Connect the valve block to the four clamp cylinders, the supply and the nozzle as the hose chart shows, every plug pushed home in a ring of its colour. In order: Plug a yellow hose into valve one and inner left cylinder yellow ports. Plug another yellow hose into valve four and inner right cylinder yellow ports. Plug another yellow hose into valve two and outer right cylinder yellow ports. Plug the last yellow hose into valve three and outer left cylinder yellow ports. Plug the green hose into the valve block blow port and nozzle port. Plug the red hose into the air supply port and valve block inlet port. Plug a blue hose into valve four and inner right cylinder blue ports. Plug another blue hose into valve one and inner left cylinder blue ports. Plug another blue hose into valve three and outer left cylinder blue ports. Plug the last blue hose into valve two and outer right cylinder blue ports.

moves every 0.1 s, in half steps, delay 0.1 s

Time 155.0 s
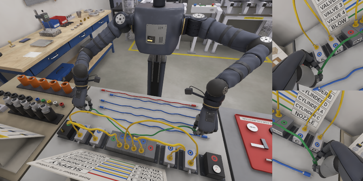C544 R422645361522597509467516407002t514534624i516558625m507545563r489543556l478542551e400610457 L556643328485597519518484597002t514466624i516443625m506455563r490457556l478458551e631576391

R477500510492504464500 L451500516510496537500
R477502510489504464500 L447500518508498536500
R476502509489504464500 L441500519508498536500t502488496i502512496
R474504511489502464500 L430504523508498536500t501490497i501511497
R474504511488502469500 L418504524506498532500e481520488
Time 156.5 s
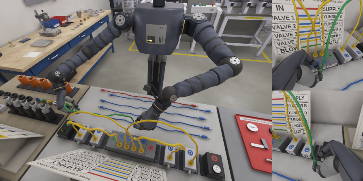C544 R403645356563578492473511404002t514534624i516557626m507545563r489543556l478542551e401612460 L480643335442577526526488596001t513465624i516443625m506455563r490457556l478458551e590591375

R475500466494500501500 L408500479493500502500t504476490i505523489e408504494
R479502467496500502500 L428502476493500502500
R487508470495500504500 L458508473494500501500t505477491
R494516475495500504500 L481514476494500501500i504522490
L495512484
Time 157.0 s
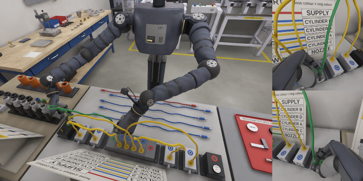C544 R398646348562578489474507404002t514534624i516557625m507545563r489543556l478542551e404612450 L464644329441577523527492596001t512465624i516444625m506455563r490457556l478458551e571593375

R500502497 Lt506483494i503515494
Lt504489497i500510496
hold
hold
hold
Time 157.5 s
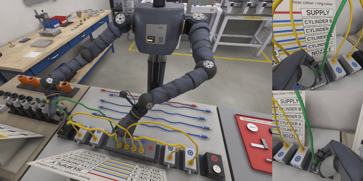C544 R398647347561578488473506404002t514534624i516557625m507545563r489543556l478542551e404612450 L463645328441578522527494596002t513466624i516443625m506455563r490457556l478458551e571593375

hold
hold
hold
R500500500
hold
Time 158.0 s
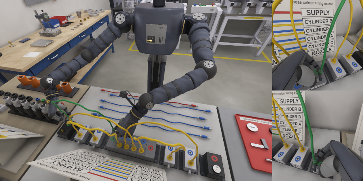C544 R398647347561578488473506404002t514534624i516557625m507545563r489543556l478542551e404612450 L463645328441578522527494596002t513466624i516443625m506455563r490457556l478458551e571593375

Rt503512497i501489496
hold
hold
hold
hold
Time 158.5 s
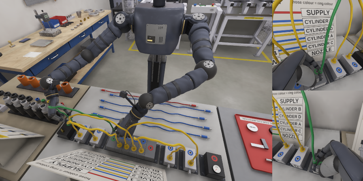C544 R398647347561578488473506404002t515534625i516557625m507545563r489543556l478542551e404612450 L463645328441578522527494596002t513466624i516443625m506455563r490457556l478458551e571593375

hold
hold
hold
L502500501500494500500
R500498500498498499500 L500500503500486500500
L499500504498476499500
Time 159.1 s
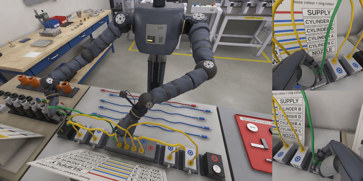C544 R398647347562578488474506404002t515534625i516557625m507545563r489543556l478542551e404612449 L463646328439578517520494598002t513466624i516443625m506455563r490457556l478458551e571594375

R500500500500496500500 L500500503498470499500
R498500499 L500498503500468500500t503487496i502512496
R497500498500496500500 L499498502501468498500t503488497i502511497e484510505
R495500496500496500500 L497500498501468498500
R491500496500496500500t501512496 L498500493500468500500
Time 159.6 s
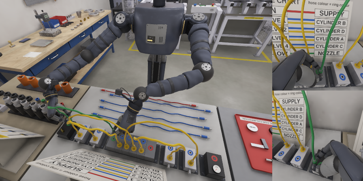C544 R397647346562578490477506403002t515534625i516557625m507545563r489543556l478542551e405611447 L463645328438578501493493600002t514465624i517443626m506455563r490457556l478458551e568597377

R489500494500496500500 L497504490498468499500t502489496
R488500493500496500500 L497506490500468497500i501512495
R489500494500496500500 L494506491501470498500t502488496i501513495e461502509
R491502496 L497508490500474500500t502489497i501511496e467500508
R491502496500498500500 L497506490500484500500
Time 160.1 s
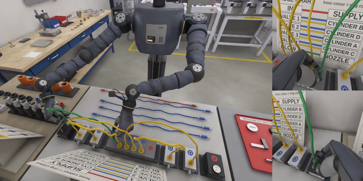C544 R394648345563578492481506402002t514534624i516557625m507545563r489543556l478542551e406608442 L462647324441579483464494593002t514466624i516443625m506455563r490457556l478458551e559599379

R492500497 L498506493500492500500
Lt502488496
R500500500500500503500 L501502498
R500498500
R500498500500500500500
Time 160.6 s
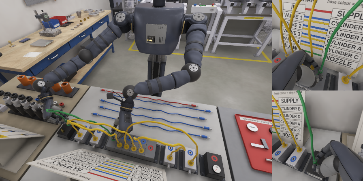C544 R393648345562578493481506402002t514534624i516557625m507545563r489543556l478542551e406607440 L462648323441579481462494592002t514466624i516443625m506455563r490457556l478458551e557600380

hold
hold
hold
hold
hold
